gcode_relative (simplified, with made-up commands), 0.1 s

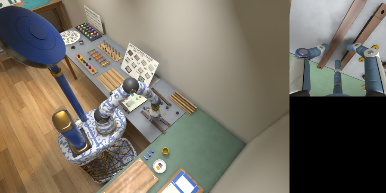R 440 -108 882, 0 1 -100, 99 16 0, 50, tips 0 -33 147, 29 16 147, -29 17 147. Base. Camera -32 -663 2186, 33 49 -81, 83 -56 0

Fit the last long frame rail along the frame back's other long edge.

G91 G1 X-1.5 Y-0.1 Z-7.4 A0.0 B0.0 C0.0 S50.9
